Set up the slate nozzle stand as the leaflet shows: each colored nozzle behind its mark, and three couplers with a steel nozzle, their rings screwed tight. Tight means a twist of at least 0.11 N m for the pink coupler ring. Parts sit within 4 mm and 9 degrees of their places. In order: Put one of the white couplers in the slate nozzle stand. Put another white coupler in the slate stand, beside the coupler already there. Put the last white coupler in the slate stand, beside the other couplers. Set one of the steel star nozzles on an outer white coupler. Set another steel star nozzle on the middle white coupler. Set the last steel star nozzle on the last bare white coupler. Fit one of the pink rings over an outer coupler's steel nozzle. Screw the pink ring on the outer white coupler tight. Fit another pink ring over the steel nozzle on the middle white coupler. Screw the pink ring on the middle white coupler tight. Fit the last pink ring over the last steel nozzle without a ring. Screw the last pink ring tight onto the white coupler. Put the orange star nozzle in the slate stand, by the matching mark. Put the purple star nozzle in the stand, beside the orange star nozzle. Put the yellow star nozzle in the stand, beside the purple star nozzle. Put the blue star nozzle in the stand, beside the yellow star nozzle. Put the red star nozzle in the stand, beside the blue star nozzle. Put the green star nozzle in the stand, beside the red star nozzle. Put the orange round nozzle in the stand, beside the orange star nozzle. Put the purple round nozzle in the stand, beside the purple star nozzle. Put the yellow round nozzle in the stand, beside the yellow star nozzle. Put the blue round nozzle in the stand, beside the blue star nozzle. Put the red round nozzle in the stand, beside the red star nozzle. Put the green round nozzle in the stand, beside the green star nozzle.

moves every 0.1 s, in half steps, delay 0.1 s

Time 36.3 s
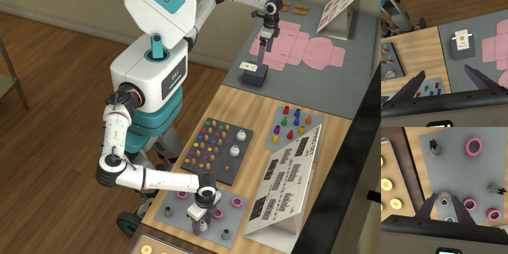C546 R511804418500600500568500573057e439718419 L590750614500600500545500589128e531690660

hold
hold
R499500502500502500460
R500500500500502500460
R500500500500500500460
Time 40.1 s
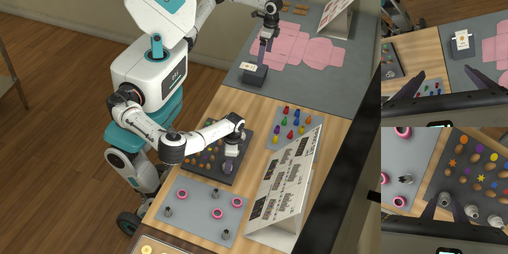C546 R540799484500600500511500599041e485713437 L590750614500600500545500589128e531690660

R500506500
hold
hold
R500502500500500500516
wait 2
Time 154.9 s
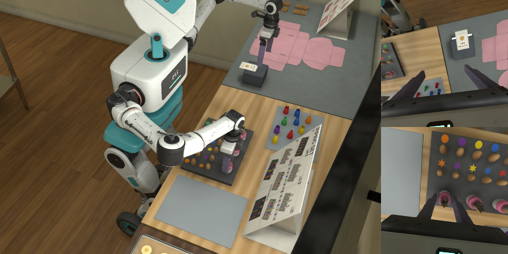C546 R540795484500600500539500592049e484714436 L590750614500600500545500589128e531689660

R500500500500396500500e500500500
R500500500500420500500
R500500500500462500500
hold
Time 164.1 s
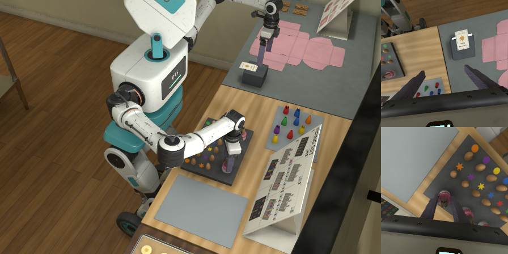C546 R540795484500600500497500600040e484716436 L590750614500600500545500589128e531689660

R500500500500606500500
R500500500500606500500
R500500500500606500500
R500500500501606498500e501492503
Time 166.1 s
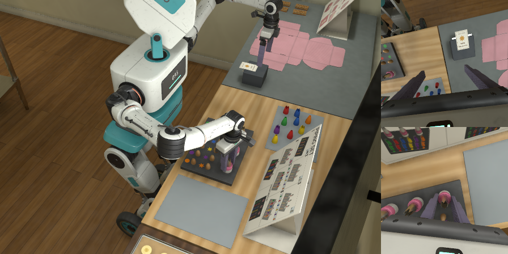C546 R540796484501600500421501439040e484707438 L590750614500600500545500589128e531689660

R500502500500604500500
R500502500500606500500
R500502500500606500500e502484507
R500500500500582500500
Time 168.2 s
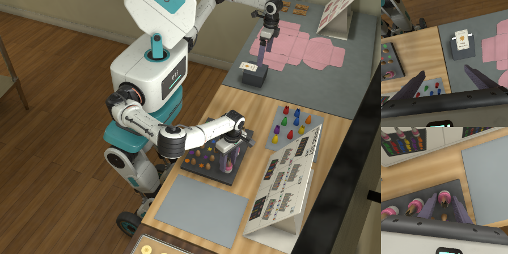C546 R540796484500600500432500427049e484708438 L590750614500600500545500589128e531690660

R500500500500396500500
R500502500500396500500e499506497
R500500500500396500500
R500498500500396500500
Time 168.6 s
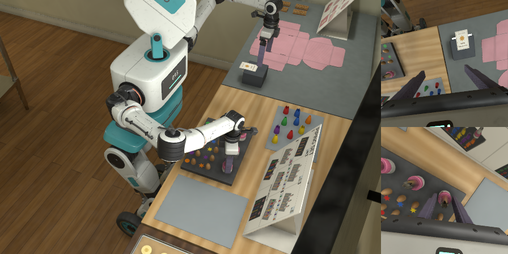C546 R540796484500600500506500400049e484710437 L590750614500600500545500589128e531689660

R500500500499396502500
R500502500499396502500
R500500500502396501500e500500500
R500500500502396501500
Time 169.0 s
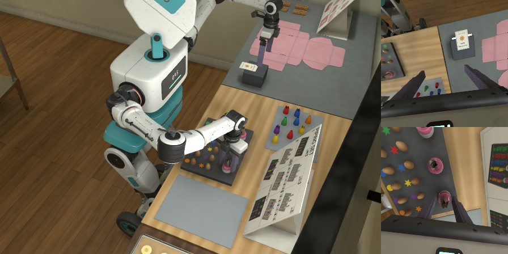C546 R540796484500600500576500435049e484712437 L590750614500600500545500589128e531689660

R500500500500396500500
R500500500500396500500
R500500500500396500500
R500500500500396500500
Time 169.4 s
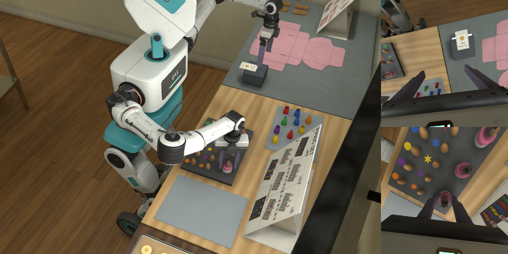C546 R540796484500600500600500500049e484713436 L590750614500600500545500589128e531689660

R500500500500396500500
R500500500500396500500e500500500
R500500500500402500500
R500500500500440500500
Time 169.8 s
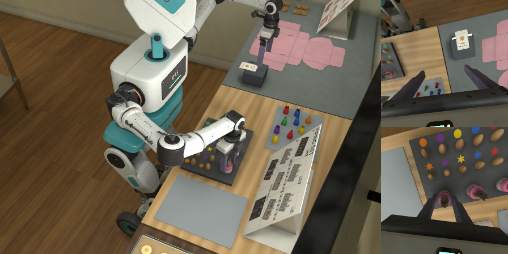C546 R540796484500600500562500578049e484714436 L590750614500600500545500589128e531689660

R500500500499480502500
R500500500
hold
R500500500500502500486
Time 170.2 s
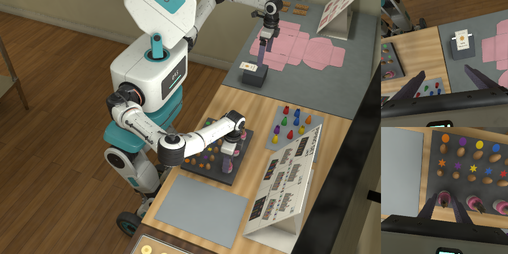C546 R540796484500600500538500592049e484715436 L590750614500600500545500589128e531689660

hold
hold
hold
R500500500501506498500
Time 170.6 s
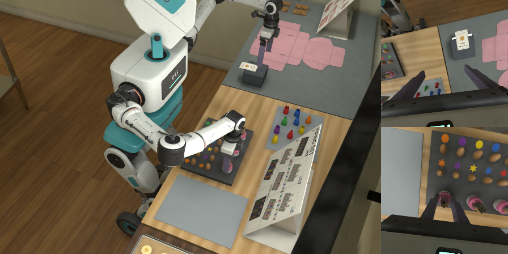C546 R540796484500600500539500592039e484715436 L590750614500600500545500589128e531689660

R500500500501544498500
R500500500500584500495
R500500500500602500500
R500500500500604500500e501490503
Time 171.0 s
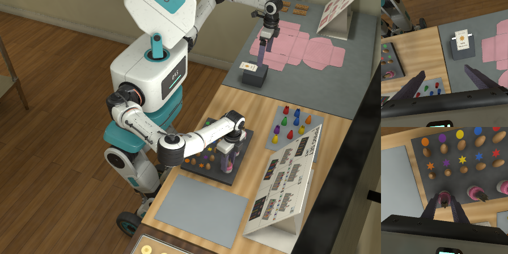C546 R540796484500600500574500567039e484714436 L590750614500600500545500589128e531689660

R500500500500604500500
R500500500500604500500
R500500500500604500500
R500500500500604500500e501492503
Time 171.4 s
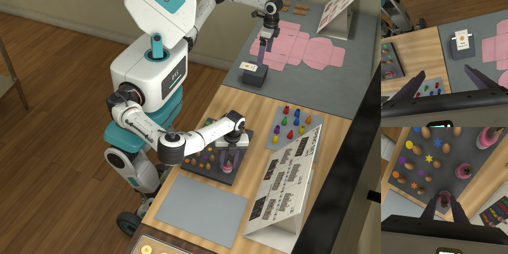C546 R540796484500600500600500493039e484713436 L590750614500600500545500589128e531689660

R500500500498606499500
R500500500498606499500
R498500499500604500500
R498500499500604500500e499488502
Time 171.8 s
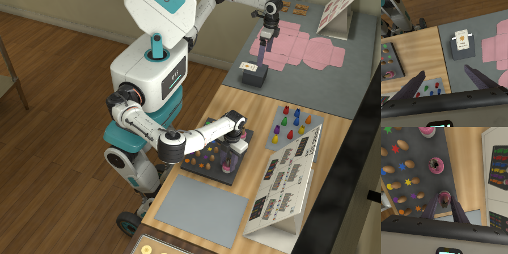C546 R540796484500600500563500423039e484712437 L590750614500600500545500589128e531689660

R498500499500604500500
R500500500500604500500
R498500499500604500500
R498500499499604502500
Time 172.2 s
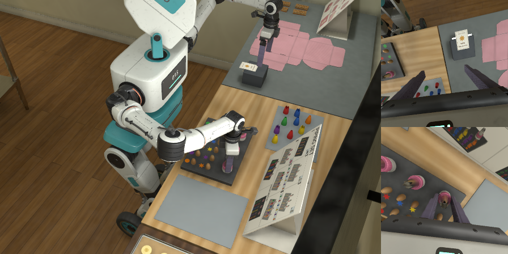C546 R540796484500600500488500401039e484710437 L590750614500600500545500589128e531689660

R500500500499604502500e506486508
R500500500500604500500
R498500499500604500500
R498500499500604500500
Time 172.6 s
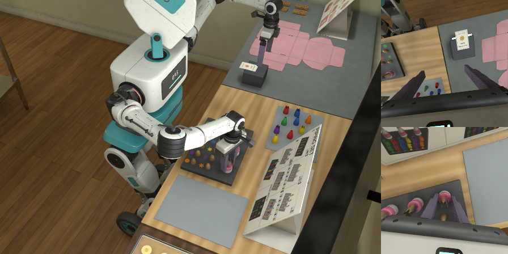C546 R540796484500600500427500432039e484708438 L590750614500600500545500589128e531689660

R500500500499606502500
R500500500499598502500e506488508
R500500500500562500500
hold
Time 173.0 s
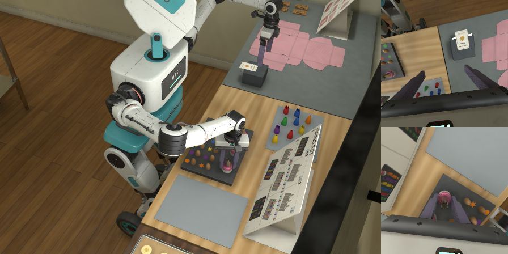C546 R540796484499600500400499508041e485706439 L590750614500600500545500589128e531689660

R498500499500504500500
hold
hold
R500500500499502502517
hold
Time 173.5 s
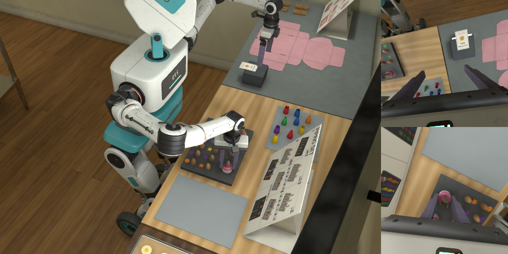C546 R540796484501600500401501512040e484705439 L590750614500600500545500589128e531689660

hold
R500500500500500500500
R500498500
R500480500
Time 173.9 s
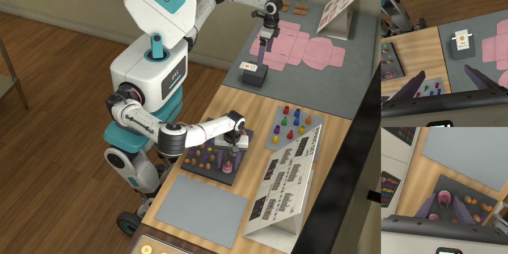C546 R540796484500600500401500513057e485705439 L590750614500600500545500589128e531689660

R499456497
R493430495
R488410492
R476404483
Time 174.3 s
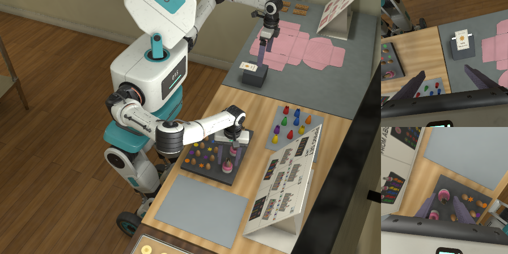C546 R539789484500600500401500512057e482701438 L590750614500600500545500589128e531689660

R465408473
R450424462
R436444453e424480468
R428470445e415492464
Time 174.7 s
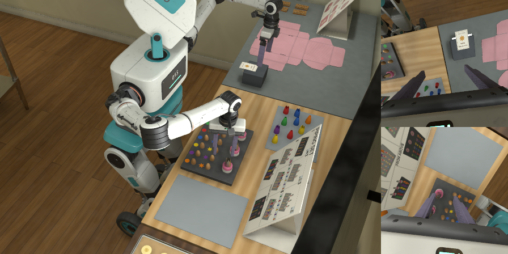C546 R531767478501600500401501513057e471693434 L590750614500600500545500589128e531689660

R426490445
R437502455
R455508465
R474508478
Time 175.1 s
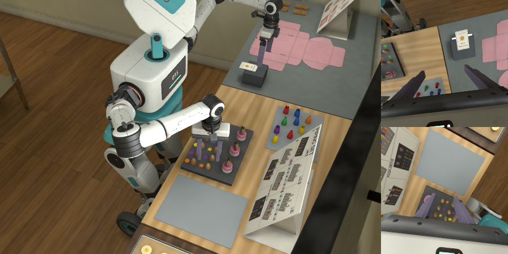C546 R517763468501600500401501512057e452694426 L590750614500600500545500589128e531690660

R485506488
hold
hold
hold
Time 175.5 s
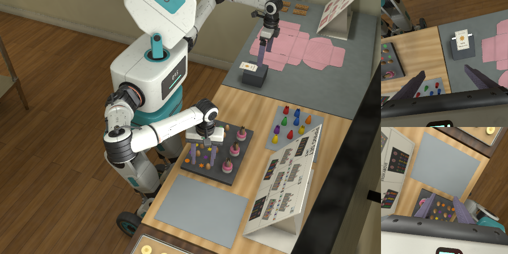C546 R512764464500600500401500512057e448696424 L590750614500600500545500589128e531689660

B500500499
B499500494
B499500486
B498500478
R499500497 L501500498 B498500471
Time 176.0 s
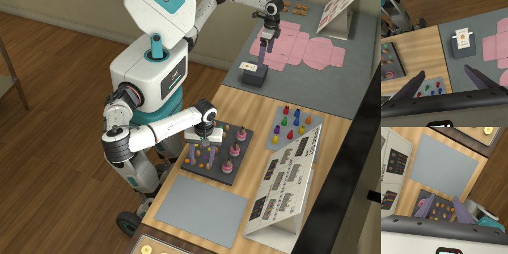C546 R510764463500600500401500514057e445696425 L591750612500600500547500588128e533689659

B497500465
B496500459
B496500453
B495500447
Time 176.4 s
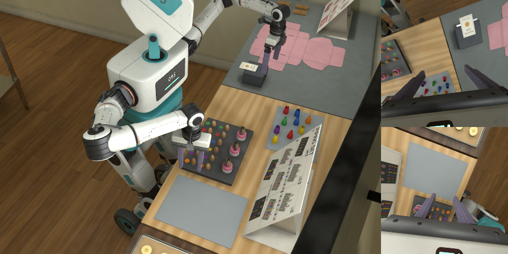C546 R500764458500600500403500523057e430696427 L595750599500600500554500584128e542689650

L501500498 B495501441
R498500499 B494501436
B494500432
B494500429
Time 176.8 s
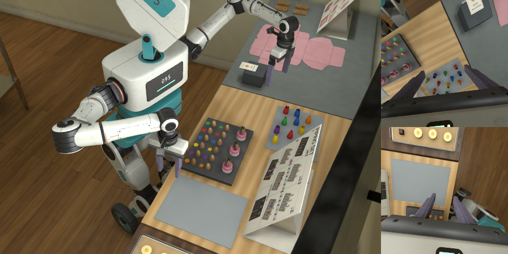C546 R478764452500600500409500542057e405696434 L598750571500600500570500571128e556689633

L499500497 B494500426
B493501423
B493501421
B493501419
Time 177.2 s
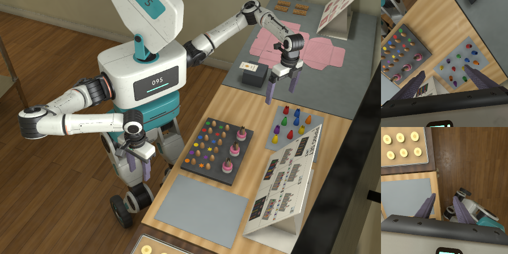C546 R450764450500600500421500562057e375696449 L596750538500600501584500554128e569689608

B493500418
B493500419
B493500420
B493501421
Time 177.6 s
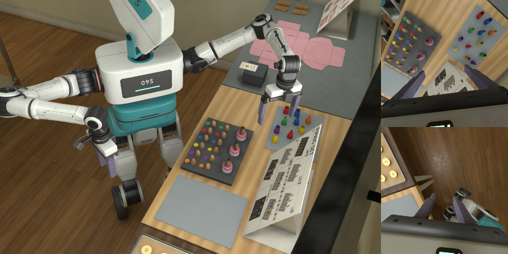C546 R421764455500600500439500580057e348696474 L584750504500600501595500530128e575689579

B493501422
B493500425
B494500429
B494500432
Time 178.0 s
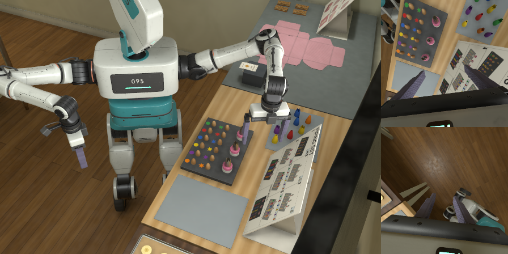C546 R395764467500600500460500592057e329696503 L565750476500600501600500507128e575689550

B494501436
L502500501 B495501441
B496500447
B496500453
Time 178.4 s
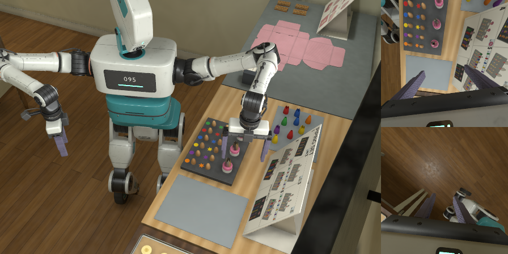C546 R377764482500600500480500598057e319696530 L545750456501600500599499486128e569689527

B496500459
R502500501 B497500465
L502500501 B497500471
B498500478
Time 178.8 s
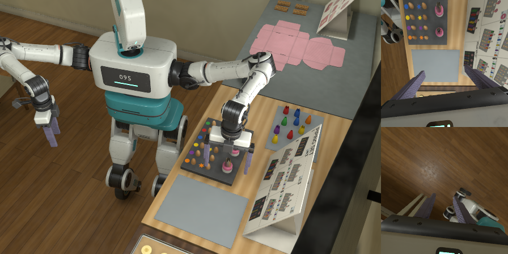C546 R366764493500600500493500600057e315696548 L529750445501600500596500474128e563689512

B499500486
R501500498 L502500501 B500500493
B497500498
B490500501
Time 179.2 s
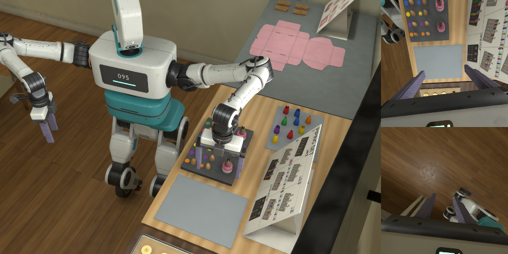C546 R363764497500600500498500600057e315696555 L524750442501600500595500469128e560689507

B480500502
B470500502
R501498503 B461500502
B454500503
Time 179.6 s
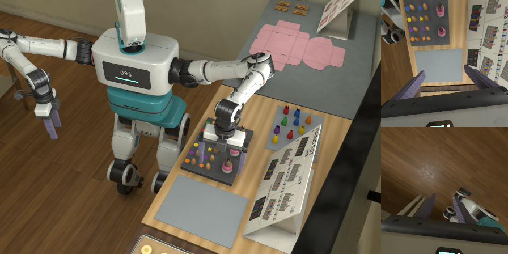C546 R366764504500600500497500600057e317696562 L527750450500600500595500469128e563689516

B447500504
B442500504
B438500504
B435500504
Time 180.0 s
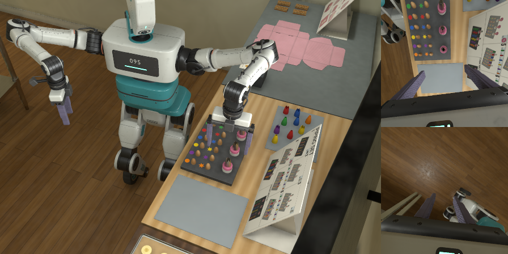C546 R374764526500600500496500600057e324696582 L535750473500600500596500470128e571689539

B433499504
B434499504
B436500505
B439500505
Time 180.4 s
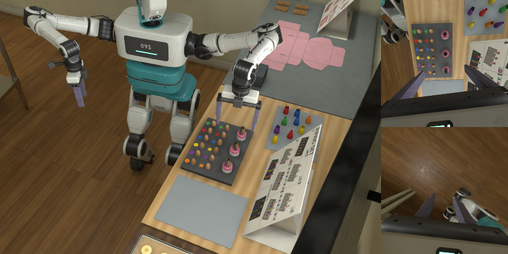C546 R383764553500600500495500600057e333696609 L545750503500600500596500472128e580689569

B444500504
B450500503
B456500503
B464500502
